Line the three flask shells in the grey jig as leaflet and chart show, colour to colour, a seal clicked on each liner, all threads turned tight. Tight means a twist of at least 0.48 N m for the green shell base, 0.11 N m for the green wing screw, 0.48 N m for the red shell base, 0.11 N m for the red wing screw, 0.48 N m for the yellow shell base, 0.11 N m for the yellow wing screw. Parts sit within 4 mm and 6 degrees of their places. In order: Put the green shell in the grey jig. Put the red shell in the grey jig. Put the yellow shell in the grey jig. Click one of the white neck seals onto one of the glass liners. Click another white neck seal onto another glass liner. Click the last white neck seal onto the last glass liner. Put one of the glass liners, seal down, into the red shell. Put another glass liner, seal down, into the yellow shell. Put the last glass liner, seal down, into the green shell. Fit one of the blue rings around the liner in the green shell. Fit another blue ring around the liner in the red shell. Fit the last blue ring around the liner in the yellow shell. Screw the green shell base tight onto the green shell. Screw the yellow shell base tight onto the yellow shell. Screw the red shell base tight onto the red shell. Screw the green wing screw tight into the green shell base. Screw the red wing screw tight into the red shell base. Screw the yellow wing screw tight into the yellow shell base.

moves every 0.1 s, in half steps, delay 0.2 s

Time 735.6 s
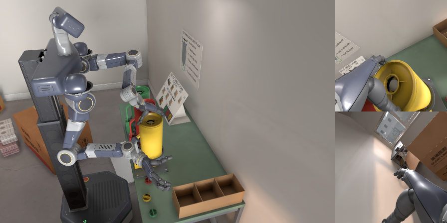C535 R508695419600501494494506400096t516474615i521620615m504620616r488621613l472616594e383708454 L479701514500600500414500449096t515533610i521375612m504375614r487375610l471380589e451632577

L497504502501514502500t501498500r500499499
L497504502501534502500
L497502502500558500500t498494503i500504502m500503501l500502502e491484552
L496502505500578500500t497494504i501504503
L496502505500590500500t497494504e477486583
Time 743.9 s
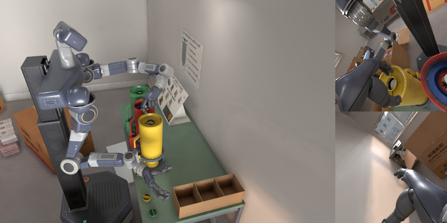C535 R508712419600501494494506400096t516474615i521620615m504620616r488621613l472616594e383725454 L478689527503599490574505568063t515492624i524415625m506414625r490460566l479461559e446653599

hold
hold
L499490529496490498500
L501480560492478495500
L502478590489468493500e448508592
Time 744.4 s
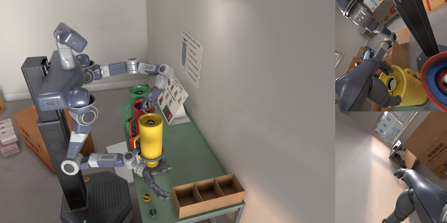C535 R508712419600501494494506400096t516474615i521620615m504620616r488621613l472616594e383725454 L478689527503599490573505568063t515492624i524415625m506414625r490460566l479461559e446653599

L502484608487462494500e431514599
L501496618488456491500e416520601
Re501502502 L501508618489454490500e405528591
L500516617490454492500e403534576
R497500499 L500520614492454491500e402532563
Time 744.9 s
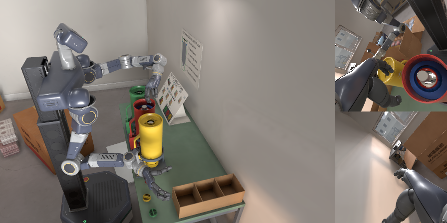C535 R508713419600501494494506400096t516474615i521620615m504620616r488621613l472616594e383726454 L480686554515597483546508589063t515492624i524415625m506414625r490460566l479461559e430657623

L500526614494452490500e400540550
L498530613494450490500e400540539
L497534611494450490500e401538529
L496536610497450490500e406538519
L494538606497450490500e410538509
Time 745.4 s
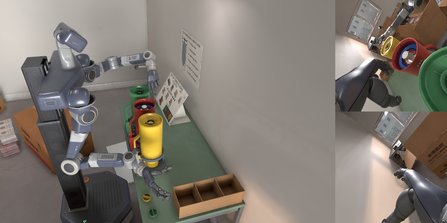C535 R507712419600501494494506400096t516474615i521620615m504620616r488621613l472616594e383725454 L481692586532594486503513599063t515492624i524415625m506414625r490460566l479461559e402667640

L491542606495448491500e417538501
L487546603496446493500e417540494
L486550601496446493500e425542487
L485554600496444493500e429540482
L484556598496444493500e435540476
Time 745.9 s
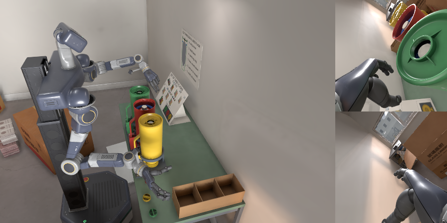C535 R507712419600501494494506400096t516474615i521620615m504620616r488621613l472616594e383725454 L480704616542591501456519588063t515492624i524415625m506414625r490460566l479461559e377678642

L484558594495444491500e444540473
L485562593495442491500e453540472
L485566593494440494500e465538472
L487566592493440492500e475534473
L487568592491440493500
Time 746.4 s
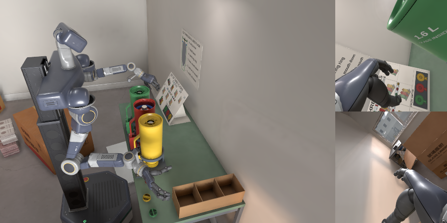C535 R507712419600501494494506400096t516474615i521620615m504620616r488621613l472616594e383725454 L476721644542589519419528551063t515492624i524415625m506414625r490460566l479461559e361689635

L487568592489440493500
L487566592487440494500
L485566593485442495500
L484566594481442495500
L481566593477442497500
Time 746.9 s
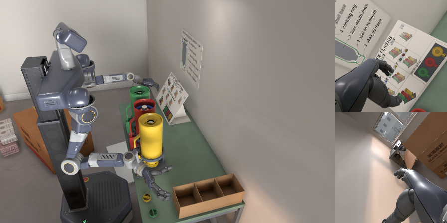C535 R507712419600501494494506400096t516474615i521620615m504620616r488621613l472616594e383725454 L472739670533589530407536497063t515492624i524415625m506414625r490460566l479461559e358698628

L481568593473442502500
L481572588470442504500
L484580575471446506500
L486584559475454505500
L493574535482468506500
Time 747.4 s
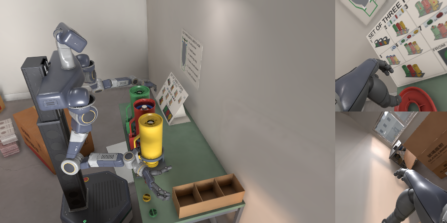C535 R507712419600501494494506400096t516474615i521620615m504620616r488621613l472616594e383725454 L467759695518596521423527442063t515492624i524415625m506414625r490460566l479461559e372706625

L498558515490480506500
L499532503497490502500
L500508500500496500500
hold
hold
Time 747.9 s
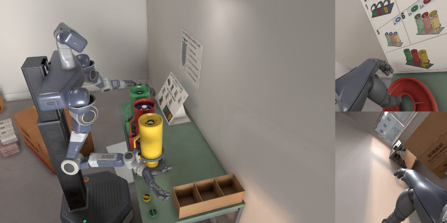C535 R508712419600501494494506400096t516474615i521620615m504620616r488621613l472616594e383725454 L465775701511599512437516424063t515492624i524415625m506414625r490460566l479461559e388704626

hold
hold
L501496497
L502496496
hold
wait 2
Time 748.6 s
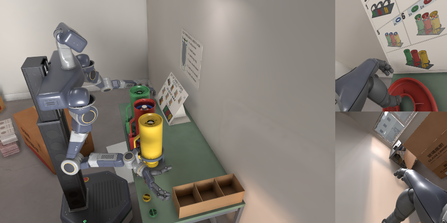C535 R507712419600501494494506400096t516474615i521620615m504620616r488621613l472616594e383725454 L465775701510599512438516424063t515492624i524415625m506414625r490460566l479461559e388704626

L495512499
L492528498
L495534496
L499530498
L499516498
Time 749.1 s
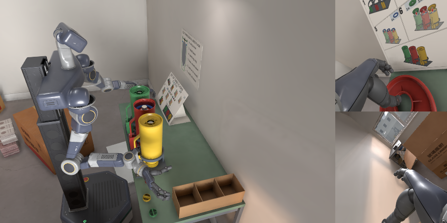C535 R507712419600501494494506400096t516474615i521620615m504620616r488621613l472616594e383725454 L465779701510599512438516424063t515492624i524415625m506414625r490460566l479461559e389704625

L499504498
hold
Lt500495500i500504500m500504500
Lt500488500i500512500m500512500
Lt500488500i500512500m500512500
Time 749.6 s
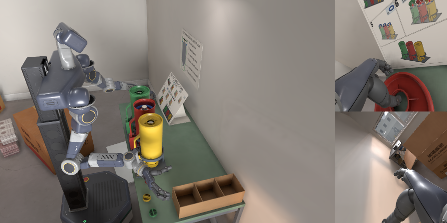C535 R507712419600501494494506400096t516474615i521620615m504620616r488621613l472616594e383725454 L465783701510599512437516424063t515492624i524415625m506414625r490460566l479461559e393704625

Lt500489500i500512500m500512500
Lt500498500i500502500m500504500
Lt501485498i499507499m500506498r500500498l500500499
Lt503468491i498514496m500513495r500500497l500500497
Lt505456483i498521494m499520492
Lr500500497
Lt505457483i497525493m499523492r500500497l501499498
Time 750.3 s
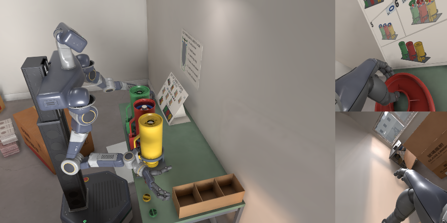C535 R507712419600501494494506400096t516474615i521620615m504620616r488621613l472616594e383725454 L465783701510599512437516424041t515481625i524426625m506425625r490460565l479461558e393704625

Ll501499498
Lr500500497l501499498
Lm501523491l500500498
L499492498t506457482r500499497l500500498
L500464500500502500500e472496512
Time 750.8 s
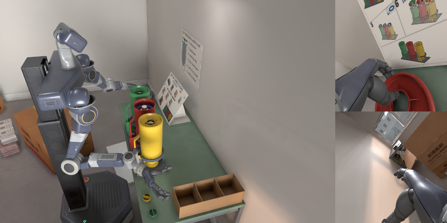C535 R507712419600501494494506400096t516474615i521620615m504620616r488621613l472616594e383725454 L465783701510599512437516424039t514480624i524427625m505426625r490460560l479460554e393704625

L501434497r500499498l500499498e454496516
L502422487502504499500e447500508
L503428477i497524493m499522492r500499498
L503456482500502500500
hold
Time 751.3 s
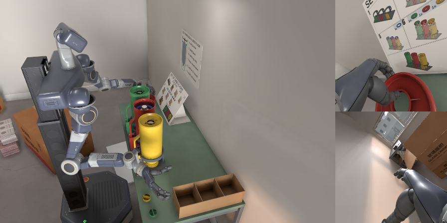C535 R507712419600501494494506400096t516474615i521620615m504620616r488621613l472616594e383725454 L465769699511599512436516425039t515480624i524427625m507426625r490459557l478459552e384704627

Lr499499499l500499499
L499498498
hold
hold
hold
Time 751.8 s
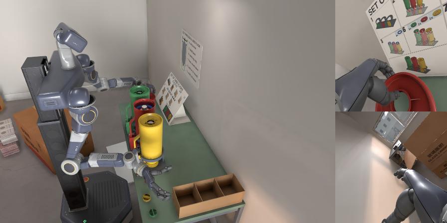C535 R508712419600501494494506400096t516474615i521620615m504620616r488621613l472616594e383725454 L466766698511599512435516425039t515480624i524427625m507426625r490458556l478458551e381704627

hold
R499496498 L499494498
R499486498e501488502 L499484498e501486502
R497474499e500472500 L497472499e501470502
R496462498e500462500 L497460499e501460502
R498452497e504462502 L499450498e500458500
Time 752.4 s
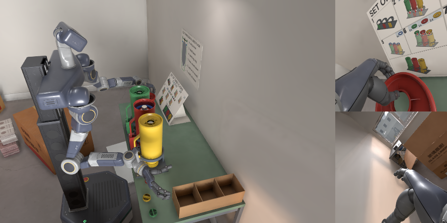C535 R508710419600501494494506400096t516474615i521620615m504620616r488621613l472616594e383724454 L466764698511599512435516425039t515480624i524427625m507426625r490458556l478458551e381703627

R499448498e505462504 L499446498e498458501
R499456498e504462502 L499452498e500458500
R499460498e503460501 L499456498e503460501
R499460498e502460499 L499458498e503458501
R499460498e503460501 L499458498e503458501
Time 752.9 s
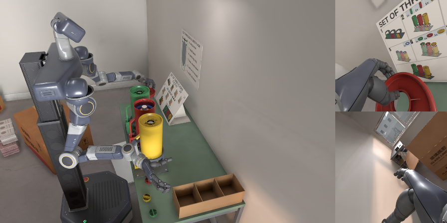C535 R507698419600501494494506400096t516474615i521620615m504620616r488621613l472616594e383714454 L466751698511599512435516425039t515480624i524427625m507426625r490458556l478458551e380692627

R498460497e501460502 L499458498e503458501
R498460497e501460502 L499458498e502460499
R499460498e500460500 L499458498e502460499
R497460499e500460500 L498458497e500458500
R497460499e501460502 L498458497e501458502
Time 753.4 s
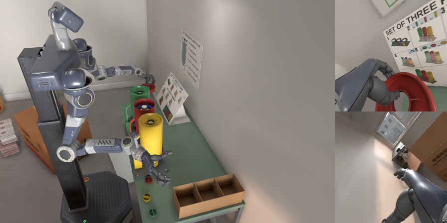C535 R507687419600501494494506400096t516474615i521620615m504620616r488621613l472616594e383703454 L466740698511599512435516425039t515480624i524427625m507426625r490458556l478458551e381681627

R498462497e501460502 L499460498e503458501
R498472497e499458498 L499468498e506460499
R499486498e499472498 L499482498e506474499
R499496498
hold
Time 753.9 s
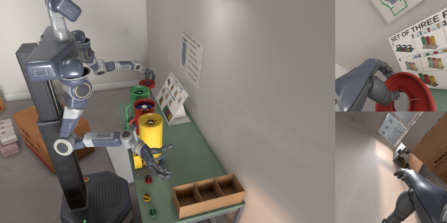C535 R507677419600501494494506400096t516474615i521620615m504620616r488621613l472616594e383691454 L466731698511599512435516425039t515480624i524427625m507426625r490458556l478458551e381670627

hold
hold
L500494496
L507480477500504500500
L515462454500506500500
L524444430500508500500
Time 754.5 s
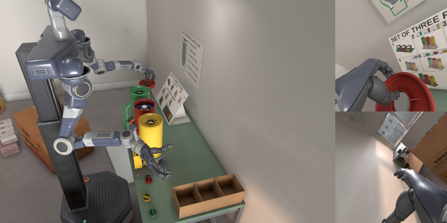C535 R507677419600501494494506400096t516474615i521620615m504620616r488621613l472616594e383690454 L466731698511599512435516425039t515480624i524427625m507426625r490458556l478458551e381669627

L526432415502508499500
L526428407502508499500e481514488
L527426405500508500500e490506494
L525426406501510502500e498504497
L523428405501510502500e506502499
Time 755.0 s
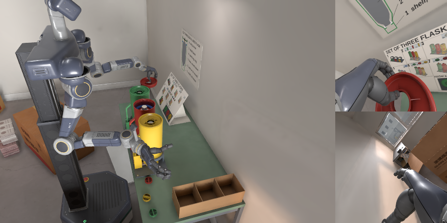C535 R507677419600501494494506400096t516474615i521620615m504620616r488621613l472616594e383690454 L472716679512598512431518430039t515480624i524427625m506426625r490458556l478458551e375673623

L522430403500508500500e512498500
L521430402500508500500e516494504
L517432399501510502500e523494507
L513436397499510503500e528492509
L508444393498510501500e531494505
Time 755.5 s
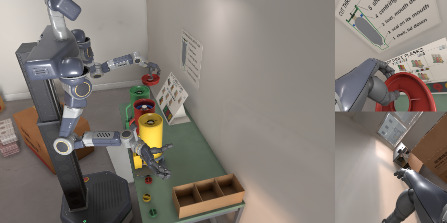C535 R507677419600501494494506400096t516474615i521620615m504620616r488621613l472616594e383690454 L478697653513598513425519436039t515480624i524427625m506426625r490458556l478458551e376674622

L505452388500510500500e533496501
L500462383500510500500e537498499
L499470382500510500500e542498496
L497476381501510502500e546498491
L495482382501510502500e553498487
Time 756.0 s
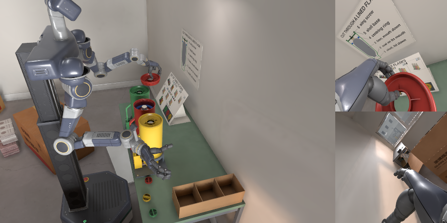C535 R507677419600501494494506400096t516474615i521620615m504620616r488621613l472616594e383690454 L480683624514598512420519443039t515480624i524427625m506426625r490458556l478458551e384673622

L494484380501512502500e558498484
L491488380501512502500e566494482
L491490380501512502500e573492475
L490494382504510502500e578490467
L489502392506510506500t504456482r500499500
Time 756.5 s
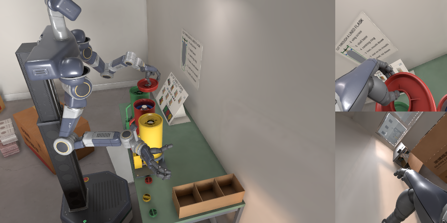C535 R507677419600501494494506400096t516474615i521620615m504620616r488621613l472616594e383690454 L479678591515598512414519452039t515480624i524427625m506426625r490458556l478458551e399673618

L490514406510508508500
L492528432513504511500
L494538459513502511500
L494528482507502508500
hold
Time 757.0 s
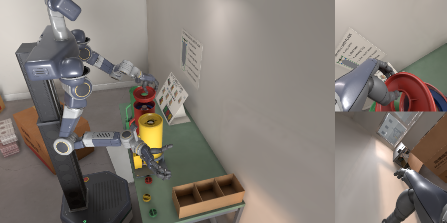C535 R508677419600501494494506400096t516474615i521620615m504620616r488621613l472616594e383690454 L477681565510598519410517460039t515480624i524427625m506426625r490457556l478458551e417671607

hold
L498498501
L498502501
L499520503500500504500
L499536505501500506500e489506504
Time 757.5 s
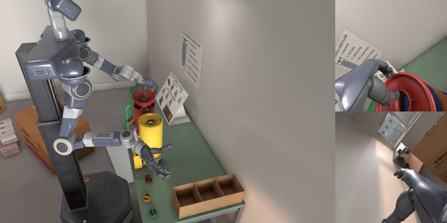C535 R507677419600501494494506400096t516474615i521620615m504620616r488621613l472616594e383690454 L476685563507597522409516461039t515480624i524427625m506426625r490457556l478458551e418671605

L499534505e487506505
L498522504e489506502
L500510496e500502496
L503502489
L504498488
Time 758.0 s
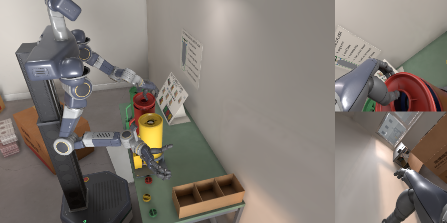C535 R508677419600501494494506400096t516474615i521620615m504620616r488621613l472616594e383690454 L476692564504597523409513461039t515480624i524427625m506426625r490457556l478458551e415673606

L504498491
L500502496495498499500
L497504502491500496500
L494506506490500494500
L494508506487500494500
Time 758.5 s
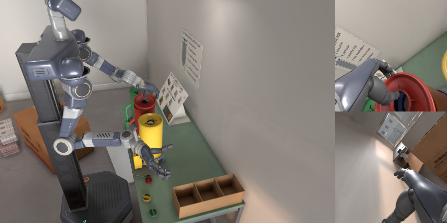C535 R508677419600501494494506400096t516474615i521620615m504620616r488621613l472616594e383690454 L477692561505598521409513461039t514480624i524427625m507426625r490457556l478458551e416673605

L494510506487500494500
L494510506487500494500
L495510508487500494500
L495510508487500494500
L496510505
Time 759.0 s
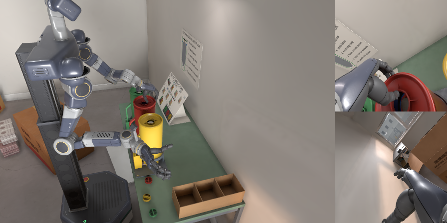C535 R507677419600501494494506400096t516474615i521620615m504620616r488621613l472616594e383690454 L477695562510599510410513459039t514480624i524427625m507426625r490457556l478458551e407677607

L496510505
hold
hold
hold
L498500501
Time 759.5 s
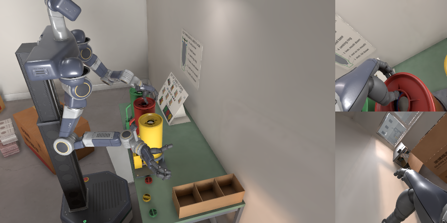C535 R507677419600501494494506400096t516474615i521620615m504620616r488621613l472616594e383690454 L476697563513599504410513459039t514480624i524427625m507426625r490457556l478458551e401680608

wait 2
L501500495500520500500e491490520
L503500486500546500500
L504502475500572500500e469472553
L500502465498590501500e475454568
L494502462498600501500e484436575
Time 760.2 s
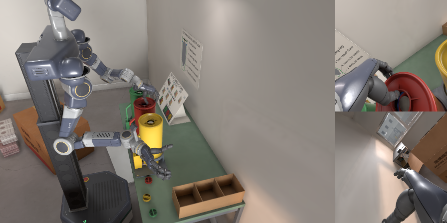C535 R508677419600501494494506400096t516474615i521620615m504620616r488621613l472616594e383690454 L477698561513599502403513480039t516480624i524427625m506426625r490457556l478458551e399678612

L487504463498600501500e501420572
L482504469498594501500
L477504474498588501500
L476504479498584501500
L474504483498584501500e533474501
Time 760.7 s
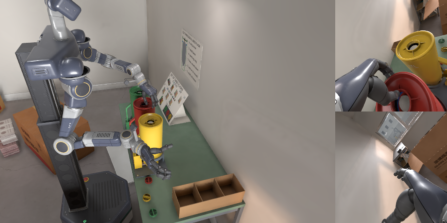C535 R507677419600501494494506400096t516474615i521620615m504620616r488621613l472616594e383690454 L475698551509599491423512563039t516480624i524427625m506426625r490457556l478458551e399660630

L470504485498588501500
L463504489498594501500
L459504494500600500500
L459504501500602500500e574484463
L460502507501602502500e578474458
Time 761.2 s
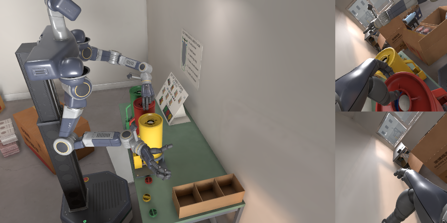C535 R507677419600501494494506400096t516474615i521620615m504620616r488621613l472616594e383690454 L467698547500599487493513599039t516480624i524427625m506426625r490457556l478458551e409652630

L463502515501602502500e578472451
L467502522501604502500e573472447
L472502528501602502500e568468446
L477502528501596502500e561456450
L484502524501578502500e549442461
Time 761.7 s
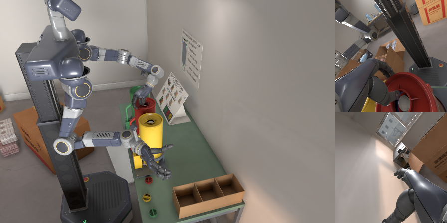C535 R508677419600501494494506400096t516474615i521620615m504620616r488621613l472616594e383690454 L458698551489599493577513563039t516480624i524427625m506426625r490457556l478458551e427646619

L491502520503554501500t502470491i499516496m499514496e535448472
L496500512502526499500t500493499i500504499m500504499e519472484
L496500505500508500500t500501500i500499500m500499500
Lt500502500i499498500m501498500
Lt500503500i499497500m500497500
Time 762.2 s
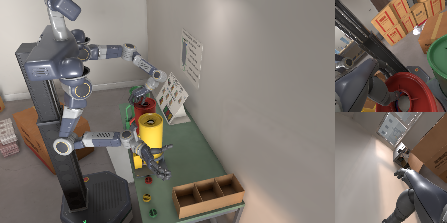C535 R507677419600501494494506400096t516474615i521620615m504620616r488621613l472616594e383690454 L455698555487599499598513517041t516482625i524426625m506426625r490457556l478458551e438635610

Lt500505499i500495500m500495500r500501501l500500501
Lt500506500i500494500m500493500r500502504l500502504
Lt499503500i500497500m500494500r500501503l500501503
L498492501t499505500i500495500m500493500r500501506l500501504
L498472501t499511500i500488500m500487500e505470501
